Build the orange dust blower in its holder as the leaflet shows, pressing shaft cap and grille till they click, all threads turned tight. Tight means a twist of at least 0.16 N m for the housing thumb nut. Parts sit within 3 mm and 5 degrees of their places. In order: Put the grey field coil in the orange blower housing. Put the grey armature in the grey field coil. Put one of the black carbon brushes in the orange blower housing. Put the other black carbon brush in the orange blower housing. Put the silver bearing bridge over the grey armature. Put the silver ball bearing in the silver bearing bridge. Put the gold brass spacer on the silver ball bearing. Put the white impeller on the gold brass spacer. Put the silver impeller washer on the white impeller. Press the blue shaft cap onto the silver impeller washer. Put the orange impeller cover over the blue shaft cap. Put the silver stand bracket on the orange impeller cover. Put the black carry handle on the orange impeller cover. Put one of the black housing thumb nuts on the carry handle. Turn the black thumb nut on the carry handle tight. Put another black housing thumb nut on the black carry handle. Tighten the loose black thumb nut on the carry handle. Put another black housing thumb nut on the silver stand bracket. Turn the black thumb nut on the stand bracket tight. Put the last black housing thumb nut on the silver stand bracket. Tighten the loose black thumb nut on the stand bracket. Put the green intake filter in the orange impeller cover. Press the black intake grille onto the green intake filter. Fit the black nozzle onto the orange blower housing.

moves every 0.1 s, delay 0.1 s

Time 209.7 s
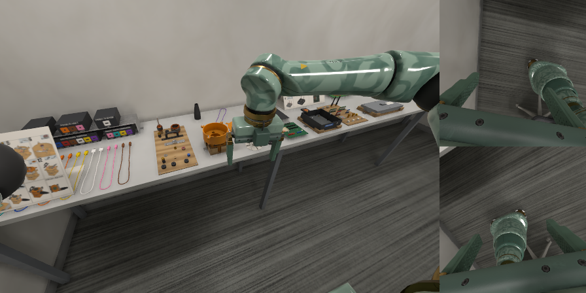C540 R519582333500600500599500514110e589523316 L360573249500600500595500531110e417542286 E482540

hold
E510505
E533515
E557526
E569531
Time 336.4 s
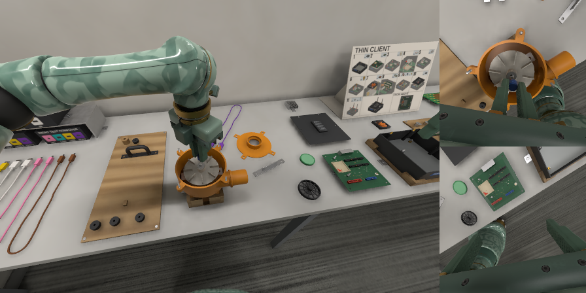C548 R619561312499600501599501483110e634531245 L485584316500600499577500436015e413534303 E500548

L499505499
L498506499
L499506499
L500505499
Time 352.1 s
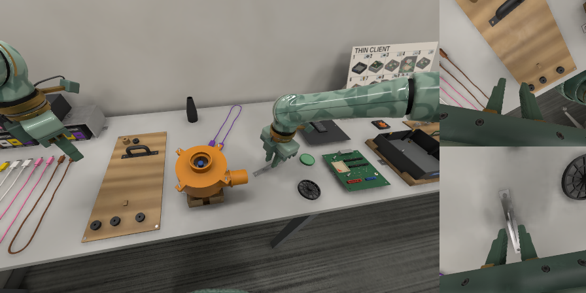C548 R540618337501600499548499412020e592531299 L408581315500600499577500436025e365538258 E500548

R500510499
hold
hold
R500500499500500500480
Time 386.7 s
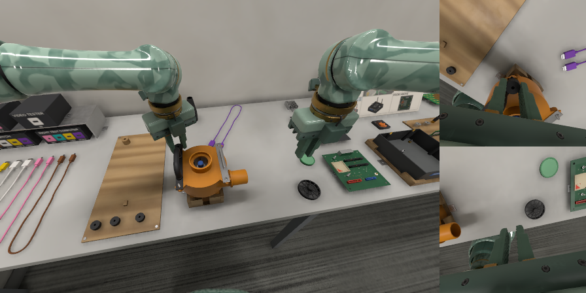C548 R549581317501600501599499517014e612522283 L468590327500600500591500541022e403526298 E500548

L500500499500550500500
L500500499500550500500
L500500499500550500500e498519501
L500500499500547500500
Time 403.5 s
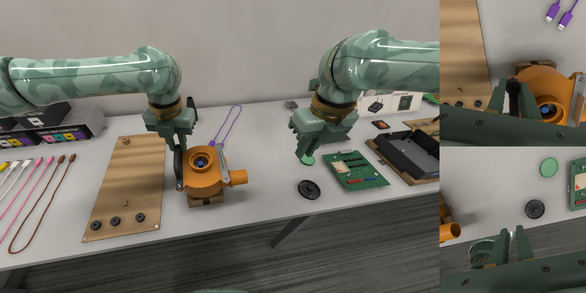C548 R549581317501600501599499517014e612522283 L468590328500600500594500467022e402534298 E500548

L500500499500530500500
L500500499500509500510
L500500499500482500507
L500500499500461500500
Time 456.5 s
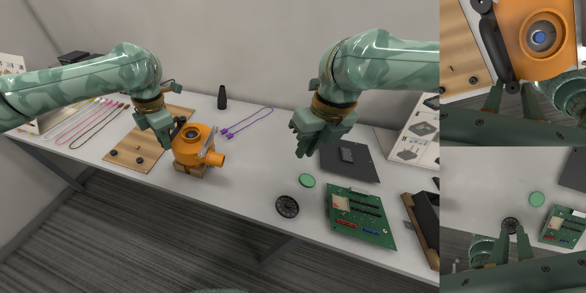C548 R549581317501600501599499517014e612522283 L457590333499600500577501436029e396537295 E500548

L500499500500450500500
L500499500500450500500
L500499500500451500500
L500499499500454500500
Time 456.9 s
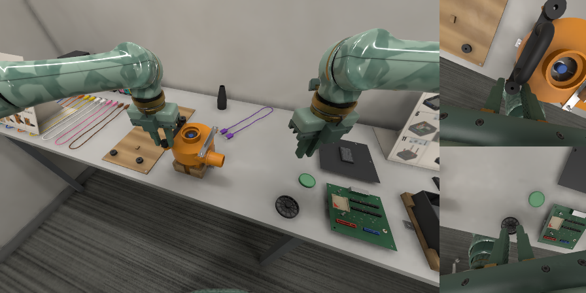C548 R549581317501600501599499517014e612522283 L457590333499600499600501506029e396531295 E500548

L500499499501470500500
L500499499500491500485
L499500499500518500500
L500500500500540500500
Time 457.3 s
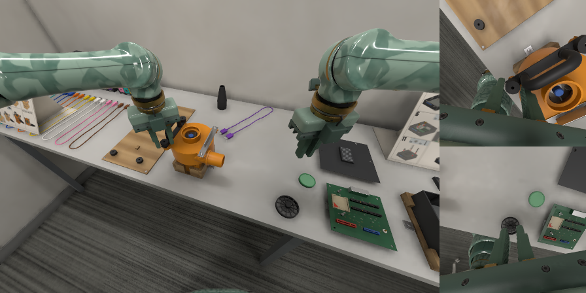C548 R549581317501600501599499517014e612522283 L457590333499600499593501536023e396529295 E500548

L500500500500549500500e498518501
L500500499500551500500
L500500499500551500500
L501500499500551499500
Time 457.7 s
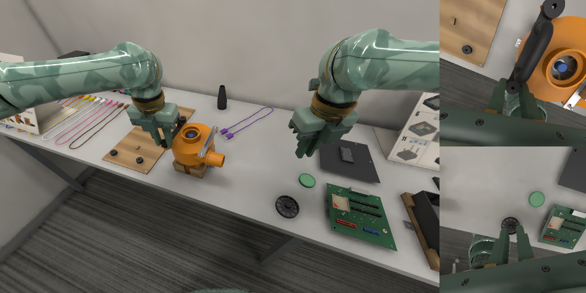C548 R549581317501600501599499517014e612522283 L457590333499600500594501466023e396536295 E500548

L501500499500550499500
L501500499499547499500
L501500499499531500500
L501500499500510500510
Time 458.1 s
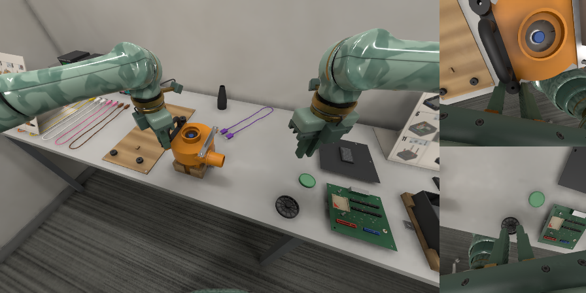C548 R549581317501600501599499517014e612522283 L457590333499600500551501414023e396540295 E500548

L501500499500482500506
L501500499500461500500
L500499500500451500500
L499499500500449500500e501489500
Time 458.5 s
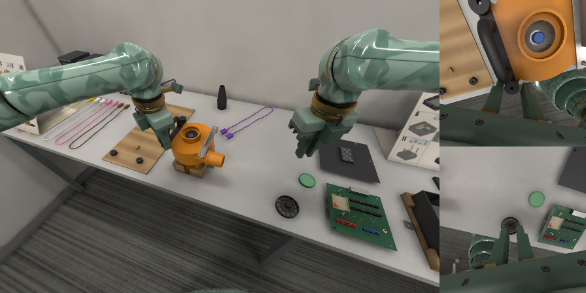C548 R549581317501600501599499517014e612522283 L457590333499600500576501435029e396536295 E500548

L500499499500450500500
L500499499500450500500
L500499500501450500500
L500499500501453500500
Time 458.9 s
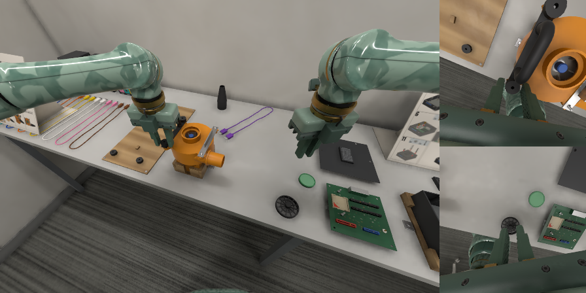C548 R549581317501600501599499517014e612522283 L457590333499600499600501505029e396531295 E500548

L500499500500470500500
L500499499500491500485
L500500499500518500500
L500500499500540500500
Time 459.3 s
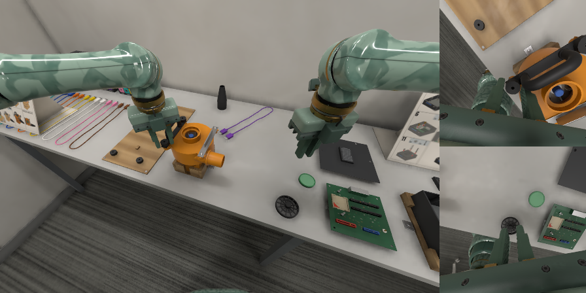C548 R549581317501600501599499517014e612522283 L457590333499600500593501536023e396530295 E500548

L500500499500550500500
L500500499500551500500
L500500499499550499500
L500500499499550499500
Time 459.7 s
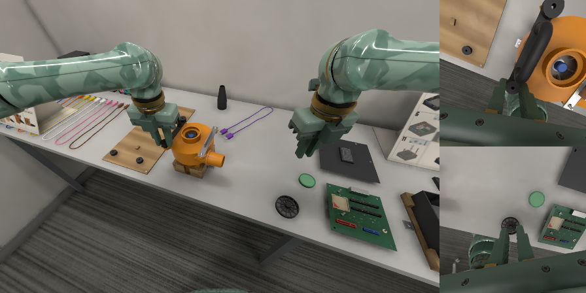C548 R549581317501600501599499517014e612522283 L457590333499600500594501466022e396535295 E500548

L501500499500550500500e499518500
L501500499500547500500
L501500499500530499500
L501500499500510499510
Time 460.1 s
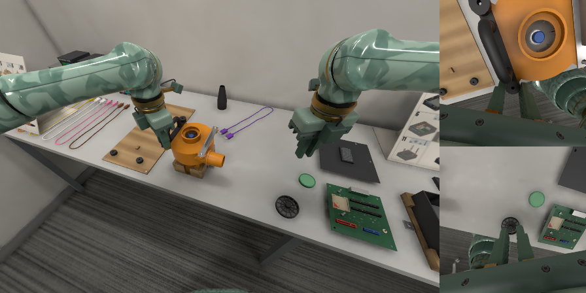C548 R549581317501600501599499517014e612522283 L457590333499600500551501414022e396541295 E500548

L501500498500483500507
L500500499500463500500
L500500500500465500500
L500499500500476500500
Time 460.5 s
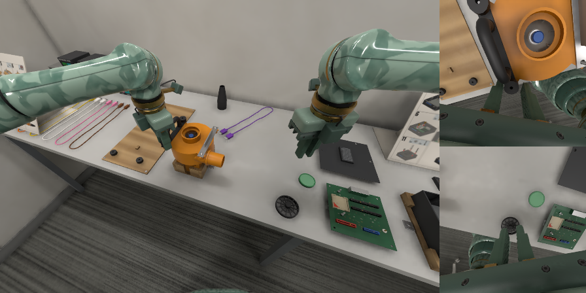C548 R549581317501600501599499517014e612522283 L457590333499600500574501432029e395538295 E500548

L500499500500482500500
L500499499500483500500
L500499499500484500500
L500499500500482500500
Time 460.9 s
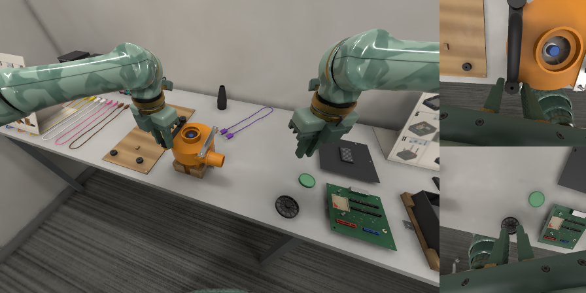C548 R549581317501600501599499517014e612522283 L457590333499600500590501456029e396536295 E500548

L500500500500470500500
L500499500500457500500
L500499499500451500500
L500499499500454500500
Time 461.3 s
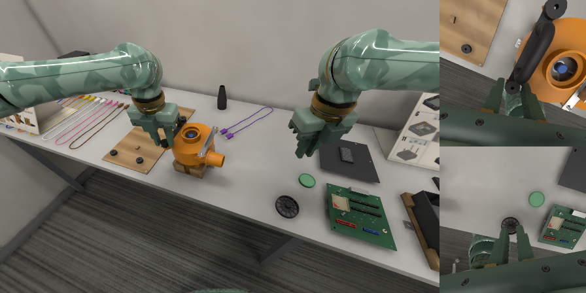C548 R549581317501600501599499517014e612522283 L457590333499600500600501505029e396531295 E500548

L500499500500470500500
L500499500500491500484
L500500499500518500500e499510501
L500500499500539500500
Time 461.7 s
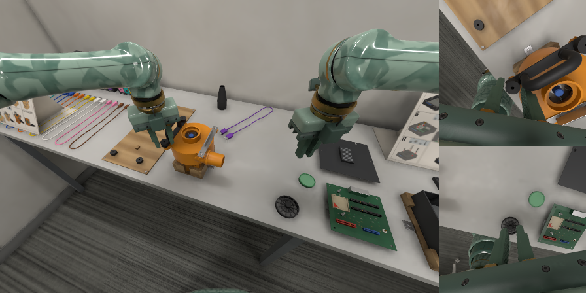C548 R549581317501600501599499517014e612522283 L457590333499600499593501536022e396530295 E500548

L500500499500549500500
L500500499500549500500
L500499499500498500500
hold
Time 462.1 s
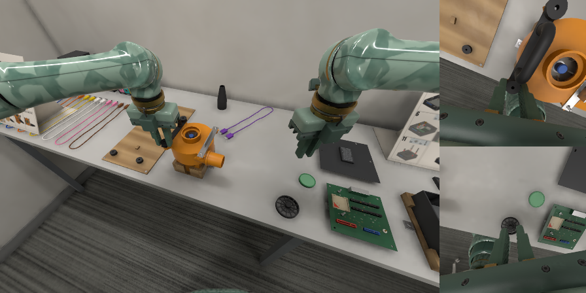C548 R549581317501600501599499517014e612522283 L457590333499600500597501477022e396533295 E500548

hold
hold
hold
L500499500500502500500
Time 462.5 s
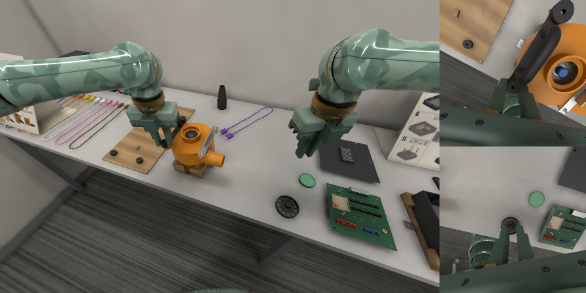C548 R549581317501600501599499517014e612522283 L457590333499600500600501496021e396532295 E500548

L500499500500506500500
L500499500500509500500
L500499499500509500500
L500499499500506500500
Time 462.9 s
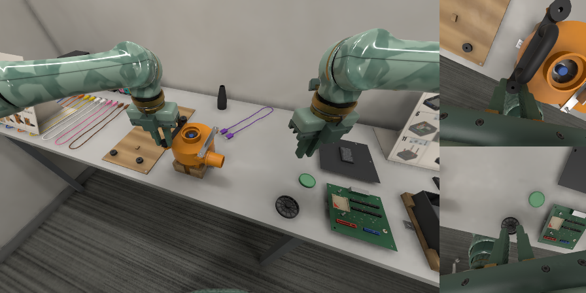C548 R549581317501600501599499517014e612522283 L457590333499600500599501487021e396533295 E500548

hold
hold
R509494499 L500499499500500500500
R519487499 L500499500500499500510
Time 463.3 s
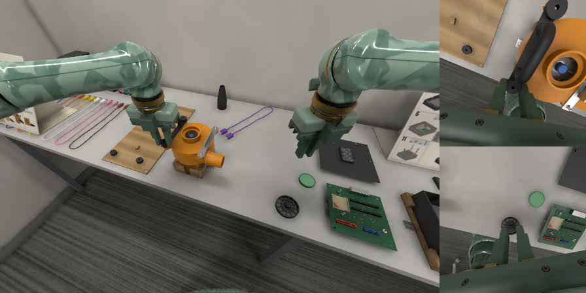C548 R550580317501600501599498517014e613522281 L457590333499600500599501485021e396533295 E500548

R529480499 L500499500500499500509
R536477499 L500497500
R538477500 L500488499
R536480500 L500476499
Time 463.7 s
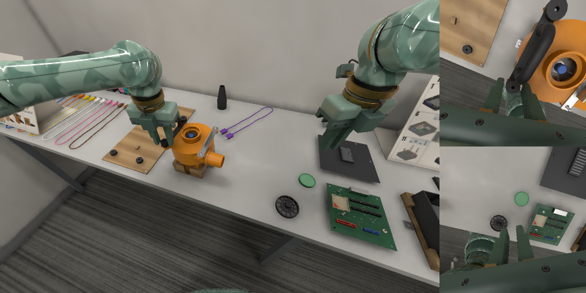C548 R565571317501600501599499517014e621520272 L457588333499600500599501486030e396532295 E500548

R526494499 L500463499
R514507499 L498454500
R505508499 L489455502
L479462505500500500503
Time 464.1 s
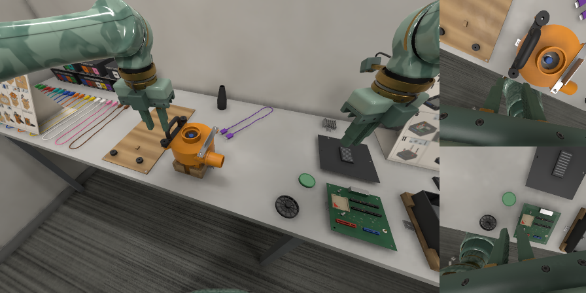C548 R572571317501600501599499517014e624523267 L455571334499600500599501486030e396521293 E500548

L467486507
L460511508500501500500
L460529509
L463536508500501500500
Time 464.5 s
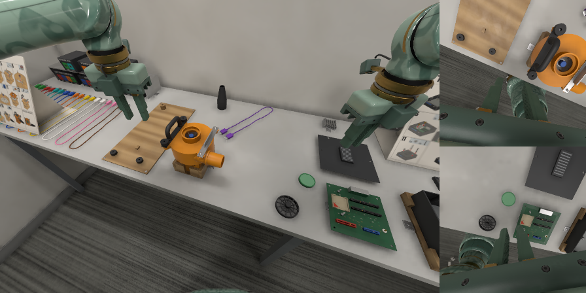C548 R572571317501600501599498517014e624523267 L440572337499600500599501485033e388525288 E500548

L469540506
L474542505e486531491
R500500500 L479545504e490531493
L483548503e493527494
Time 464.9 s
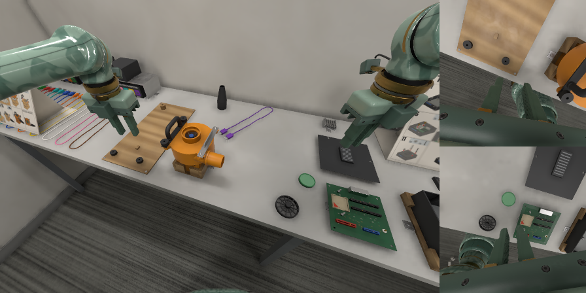C548 R572571317501600501599498517014e624523267 L429591340500600499599500485033e382538284 E500548

L489548502
L494546501
L498535500501501500500
L500525499
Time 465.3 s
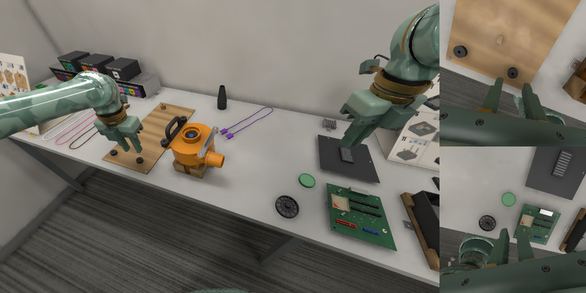C548 R572571317501600501599498517014e624523267 L425610341500600499599500484033e382547283 E500548

L500512499
hold
hold
hold
L500507500
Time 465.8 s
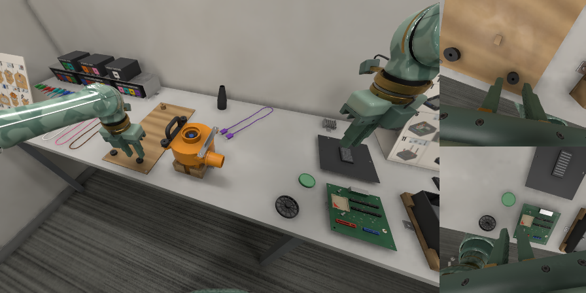C548 R572571317501600501599498517014e624523267 L425613341500600500599500484033e382549283 E500548

L500516500500500501500
L500518499
L500515499
L500509499
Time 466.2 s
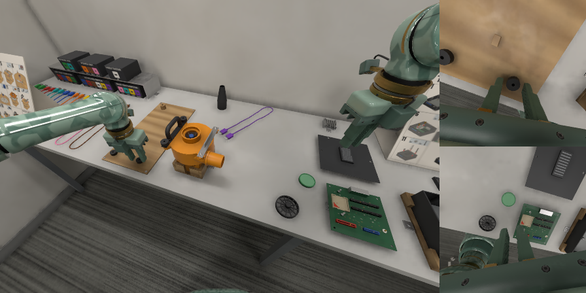C548 R572571317501600501599498517014e624523267 L425620341499600500599501484033e383552284 E500548

hold
hold
L500499500500500500480
hold
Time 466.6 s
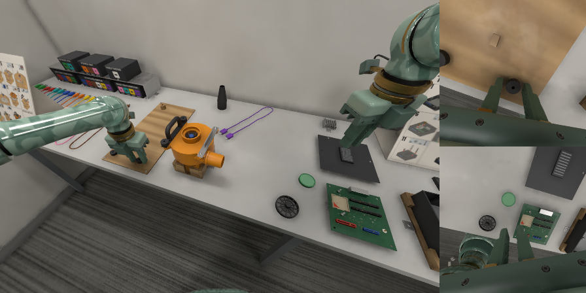C548 R572571317501600501599498517014e624523267 L425621341499600500599501484023e383553284 E500548

hold
hold
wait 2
L500487499
L501473499
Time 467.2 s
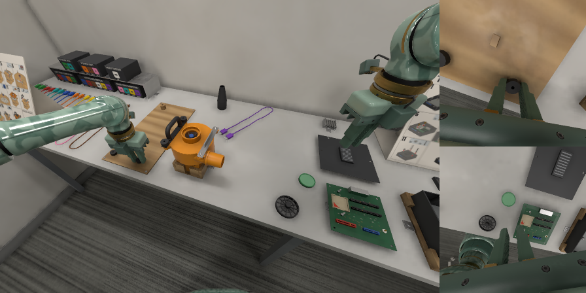C548 R572571317501600501599498517014e624523267 L425619341499600500599501484023e382552283 E500548

L502461500
L503453500
L508450500
L513449502
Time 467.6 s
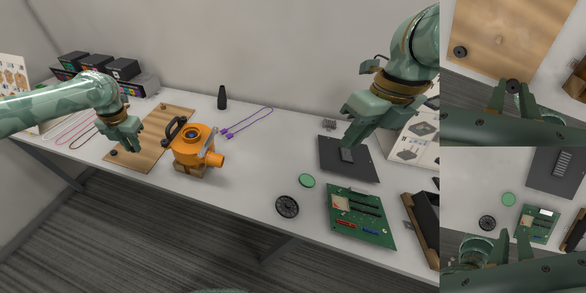C548 R572571317501600501599498517014e624523267 L427600341499600500599501484023e382543284 E500548

L521451503500499499500
L528457503500497499500
L535463505500491500500
L540469506500485500500
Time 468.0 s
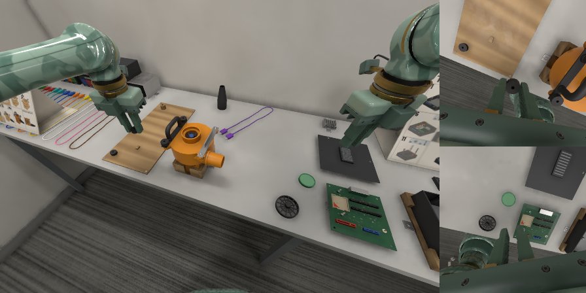C548 R572571317502600501599498517014e624523267 L438581343499600500600501490023e389532290 E500548

L545475507500483500500
L548482506500484500500
L550487507500485500500
L551491507500486499500
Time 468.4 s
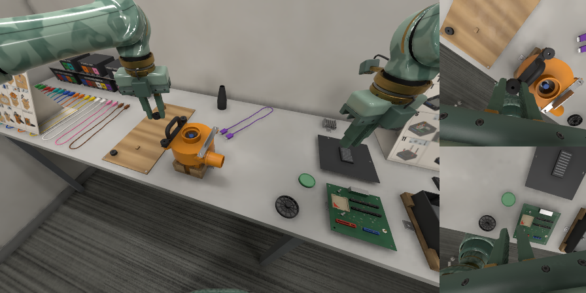C548 R572571317502600501599498517014e624523267 L459573346499600499599501515023e405523298 E500548

L550493507501487499500
L551494507501487499500
L552494508501486500500
L550498508501486500500
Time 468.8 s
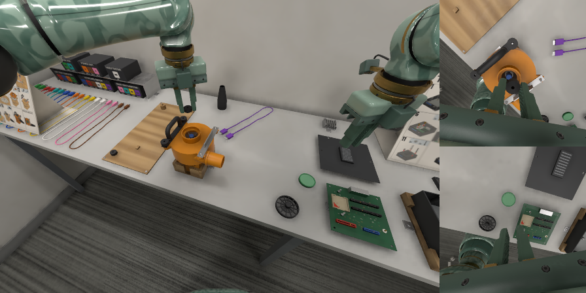C548 R572571317502600501599498517014e624523267 L481570349499600499594501535023e425519303 E500548

L540508506501489500500
L528519504500492499500
L515523502500496499500
L506521501
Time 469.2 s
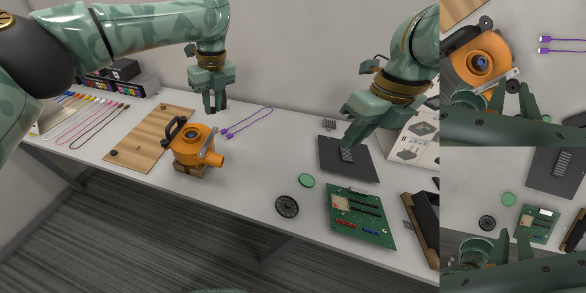C548 R572571317501600501599498517014e624523267 L494577351499600499588501547023e438522305 E500548

L501513500
hold
L499500499
hold
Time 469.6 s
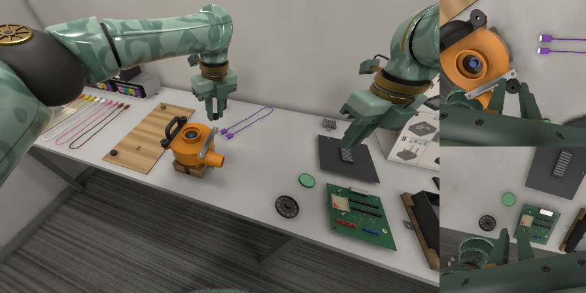C548 R572571317501600501599498517014e624523267 L494580351499600499589501546023e438524305 E500548

hold
L499502500
L499504500
L500505500
L500505500
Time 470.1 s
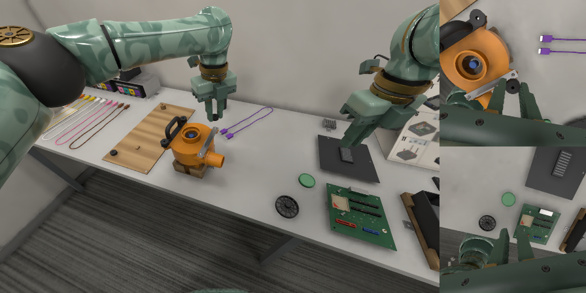C548 R572571317501600501599498517014e624523267 L494581351499600499589501546023e438525305 E500548

L500505500
L499505499
L499505499
L500505499
